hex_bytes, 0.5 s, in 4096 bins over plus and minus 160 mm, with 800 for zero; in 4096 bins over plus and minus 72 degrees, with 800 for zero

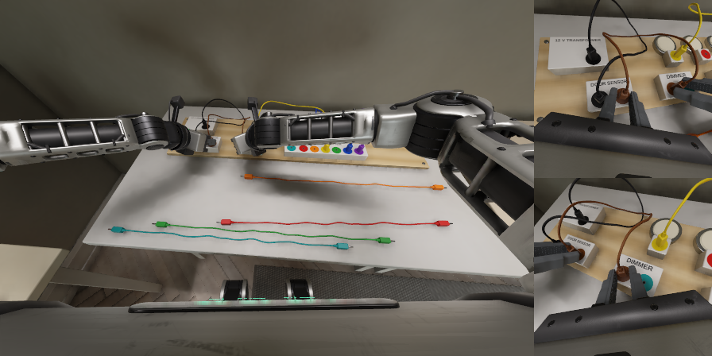R -70 406 425, -36 71 61, 86 0 51, 22. L -191 406 433, 29 71 64, 91 0 -41, 22. Base. Head -1 55. Camera 466, 0 82 57, 100 0 0

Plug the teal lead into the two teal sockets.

8A482952A8047D97EECD78BB7DC53D8057DF82ACD7800800800800800
